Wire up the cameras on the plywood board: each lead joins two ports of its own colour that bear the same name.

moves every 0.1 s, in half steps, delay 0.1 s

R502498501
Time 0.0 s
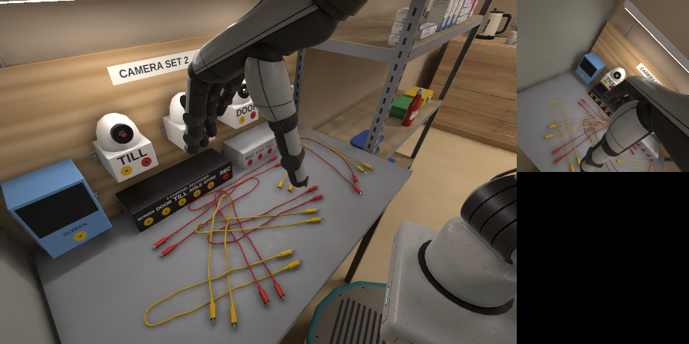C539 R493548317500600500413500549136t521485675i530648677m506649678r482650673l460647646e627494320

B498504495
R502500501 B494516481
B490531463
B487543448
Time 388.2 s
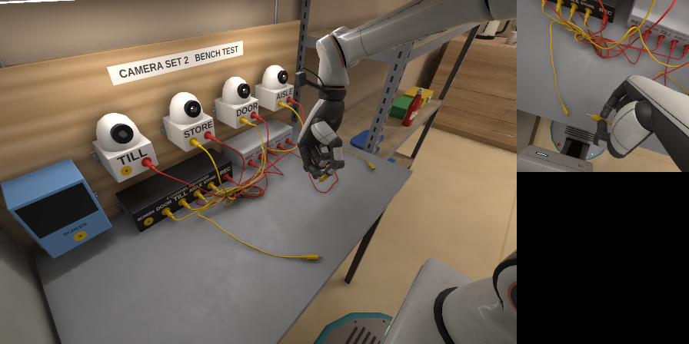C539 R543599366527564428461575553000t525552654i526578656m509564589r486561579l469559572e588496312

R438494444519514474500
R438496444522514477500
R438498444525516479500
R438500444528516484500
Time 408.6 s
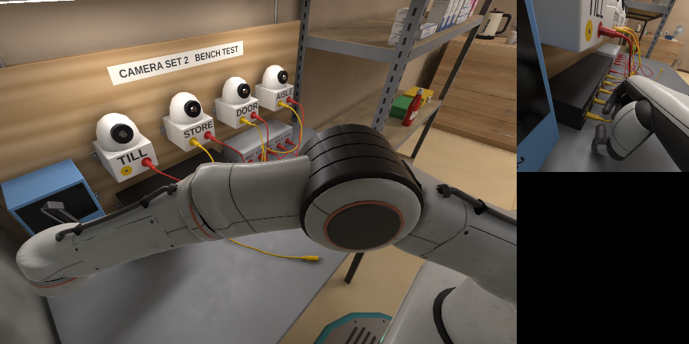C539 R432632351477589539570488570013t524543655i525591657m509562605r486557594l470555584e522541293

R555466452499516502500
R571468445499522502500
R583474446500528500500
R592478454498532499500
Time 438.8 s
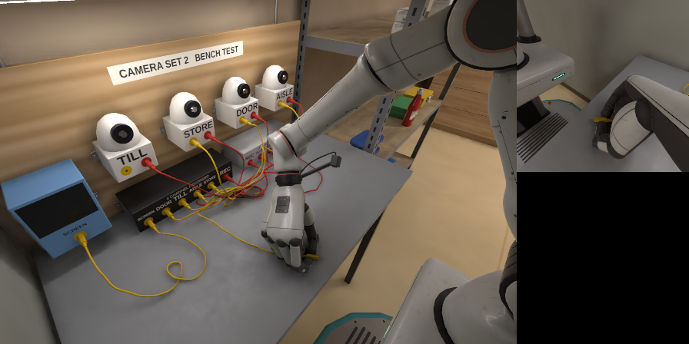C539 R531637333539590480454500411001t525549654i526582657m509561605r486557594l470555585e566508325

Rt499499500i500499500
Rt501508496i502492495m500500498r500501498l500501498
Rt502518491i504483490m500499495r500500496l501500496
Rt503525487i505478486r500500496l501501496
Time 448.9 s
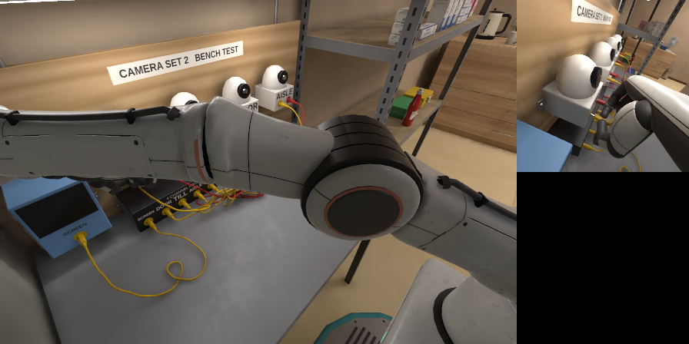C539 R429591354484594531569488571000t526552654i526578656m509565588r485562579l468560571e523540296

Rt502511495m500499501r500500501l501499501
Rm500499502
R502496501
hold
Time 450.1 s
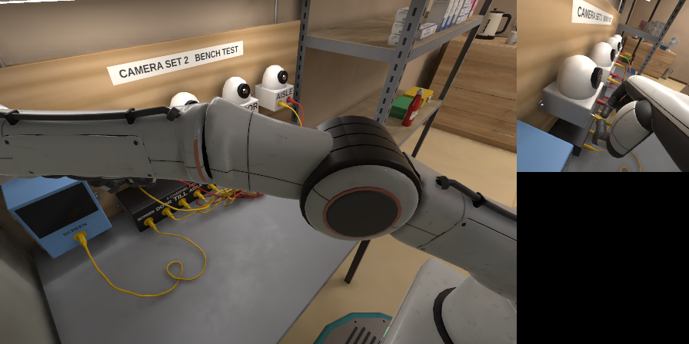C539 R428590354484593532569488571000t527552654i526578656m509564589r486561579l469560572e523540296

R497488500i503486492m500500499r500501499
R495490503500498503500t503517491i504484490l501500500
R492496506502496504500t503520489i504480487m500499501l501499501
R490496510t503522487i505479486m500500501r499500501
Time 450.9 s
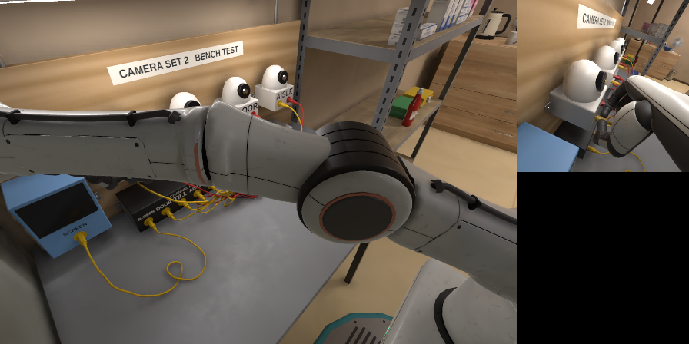C539 R426589356482593533568487573000t525554654i526580658m509564589r485562579l468559572e521543297

hold
hold
hold
R500496500t503521487i505477484
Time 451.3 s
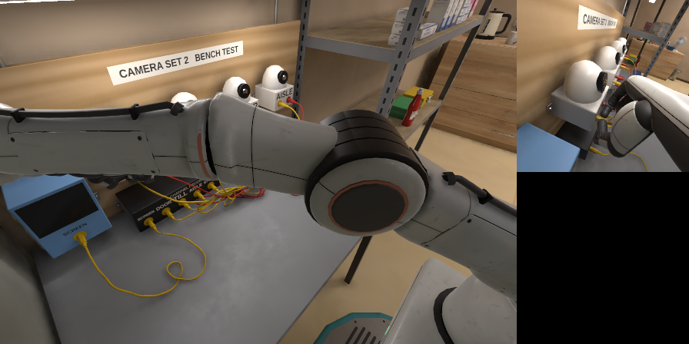C539 R426590357479592534566488574000t525554654i526580658m509564589r485562579l468559572e523539296

R503496500t501510495i502489494
Rt500499500i500500501
R503494497i500501500
R510486490501498498500t500498500i500502500
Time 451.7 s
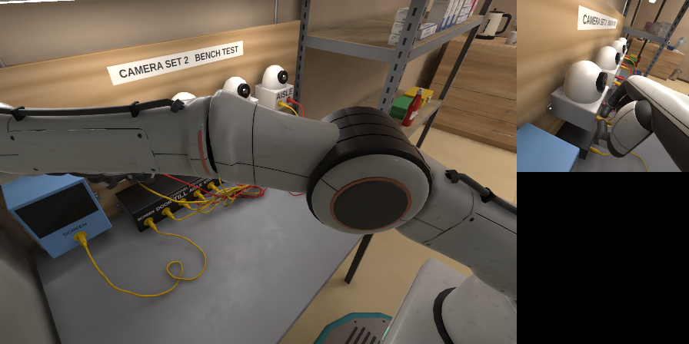C539 R426589357479592534566488574000t525553655i526580658m509564589r485562579l468559572e524538296

R521478481t500497500i500502499
R535468467498498499500t500496500i499504500m500500501r500500501l500500501
R545466457498500499500t500491500i499509499m500499507r500500504l500499502
R557468446498504499500t499486502i498513499m500499508r500497508l501497507
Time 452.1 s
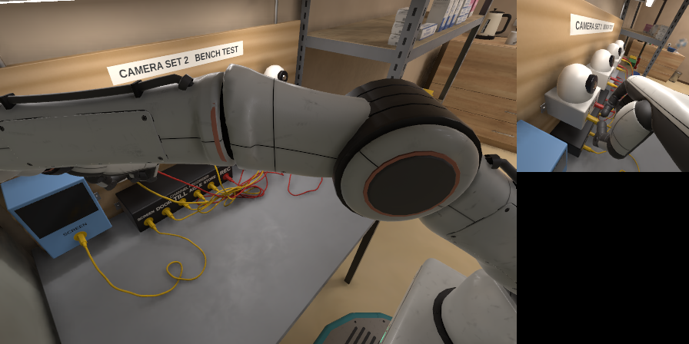C539 R430584351479592534565487575004t525549655i525584658m509564590r485562580l468559573e528531294

R566474438t498484502i498515499m500500508r501494507l501498505
R573476433500504500500t498488502i498512502m500500508r500497507l501498507
R576480433500506503500i499506502m500499507r500499506l501499506
R573484436m500499505l501498504
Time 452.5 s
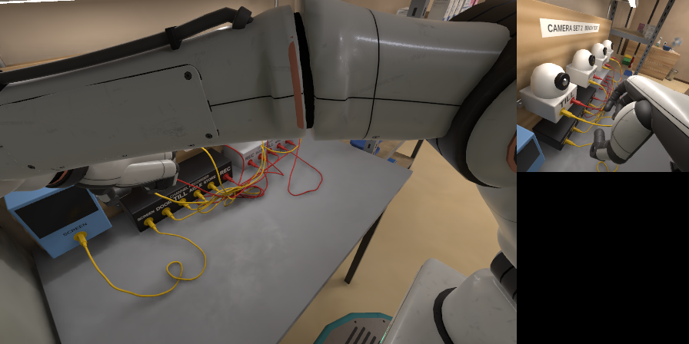C539 R444579338479591534567488574029t523532657i523602658m509563601r486557590l469556581e540516289

R571488439498502499500r500500503l501500502
R559492447500498497500l501500501
R546494460m500500501
R525496479498500496500
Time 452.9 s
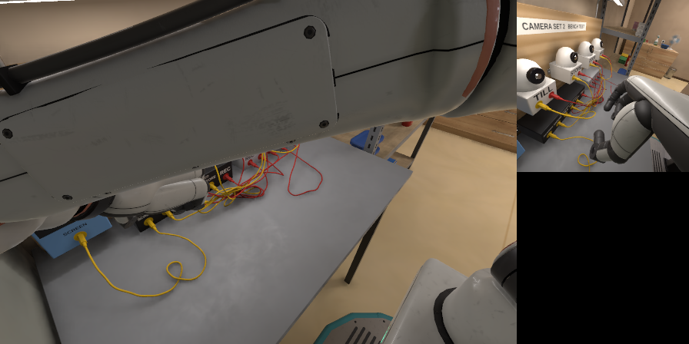C539 R457577325477591535566488574031t523530657i523602659m509562605r486557594l470555584e554506284

R509498495498500496500
hold
R502500501
hold
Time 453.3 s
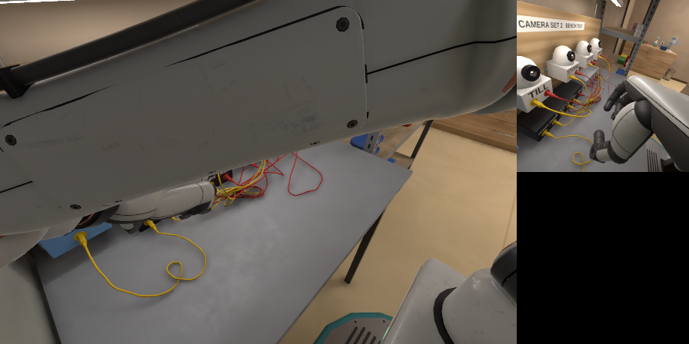C539 R459577324479592534566488574031t523530657i523602659m509562605r486557594l470555584e556504284

hold
hold
hold
hold
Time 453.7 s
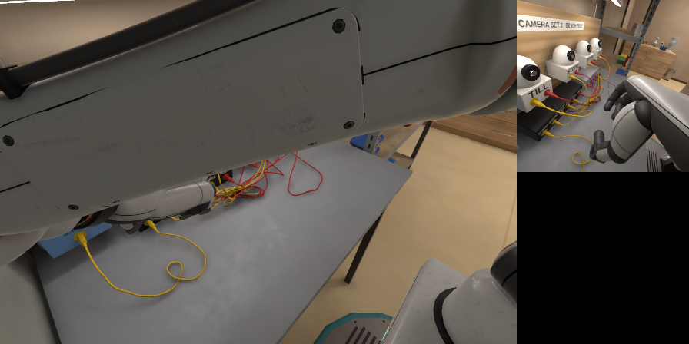C539 R459577324479592534566488574031t523530657i523602659m509562605r486557594l470555584e556505284

hold
hold
hold
hold
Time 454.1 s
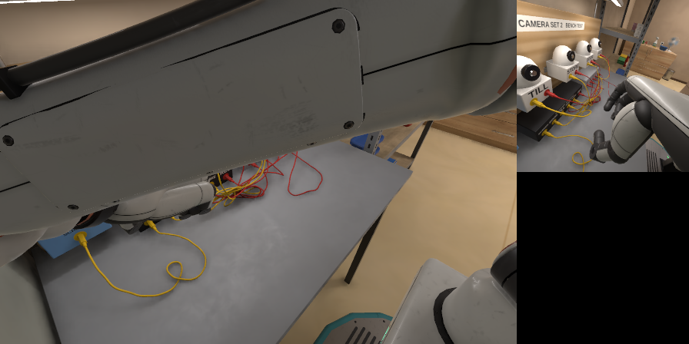C539 R459577324479592534566488574031t523530657i523602659m509562605r486557594l470555584e556505284

done
